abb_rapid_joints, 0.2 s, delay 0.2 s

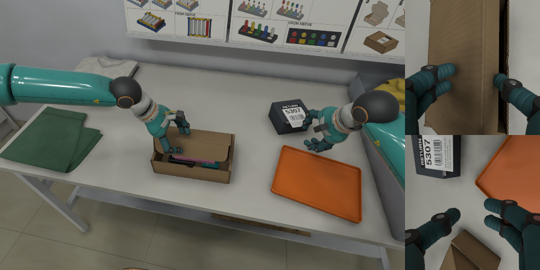R joints 74 77 -28 97 -99 80 5, 614 -328 975, 47 18 -87, -75 -44 -50, 28, tips 0 -23 146, 12 22 147, -12 22 147. L joints 128 62 -100 105 -74 45 -116, 544 34 940, 22 -43 -87, -97 -2 -24, 47, tips 0 33 145, 12 -28 146, -12 -33 146. Torso joints 404. Base. Camera 124 -123 1477, 64 14 -76, 21 -98 -1
T_ROB_R: MoveAbsJ [73.7,77.3,-27.7,96.6,-99.4,80.0,5.1], vmax, fine, tool0;
T_ROB_R: g_MoveTo 27.9;
T_ROB_R: Set_thumb [0.0,-23.3,145.7];
T_ROB_R: Set_index [11.5,21.7,146.6];
T_ROB_R: Set_middle [-11.5,21.8,146.6];
T_ROB_L: MoveAbsJ [128.1,61.7,-100.1,104.8,-74.3,44.5,-116.5], vmax, fine, tool0;
T_ROB_L: g_MoveTo 46.9;
T_ROB_L: Set_thumb [0.0,33.4,145.5];
T_ROB_L: Set_index [11.5,-28.1,145.9];
T_ROB_L: Set_middle [-11.5,-33.1,146.3];
Set_torso [404.5];
Set_base [0.0,0.0,0.0];

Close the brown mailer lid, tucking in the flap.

T_ROB_R: MoveAbsJ [72.0,76.1,-27.4,92.8,-101.2,75.6,3.9], vmax, fine, tool0;
T_ROB_R: g_MoveTo 26.4;
T_ROB_R: Set_thumb [0.0,-22.1,145.7];
T_ROB_R: Set_index [11.5,20.7,146.6];
T_ROB_R: Set_middle [-11.5,20.8,146.6];
T_ROB_L: MoveAbsJ [128.4,62.1,-102.0,107.7,-80.6,41.1,-111.9], vmax, fine, tool0;
T_ROB_L: g_MoveTo 31.4;
T_ROB_L: Set_thumb [0.0,28.4,145.0];
T_ROB_L: Set_index [11.5,-28.2,145.9];
T_ROB_L: Set_middle [-11.5,-28.1,146.1];
Set_base [0.1,0.2,0.0];
